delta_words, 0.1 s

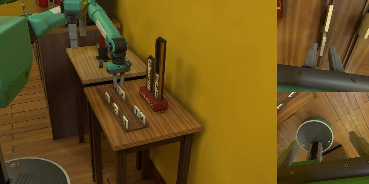R -178 277 878, 0 100 0, -4 0 -100, 110. L -88 665 1340, -1 100 0, -91 -1 -41, 24. Base. Camera 725, 1 47 88, 100 -2 0

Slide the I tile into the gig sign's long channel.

R right 0 L left 1 down 10 tipaway 0 B500500500
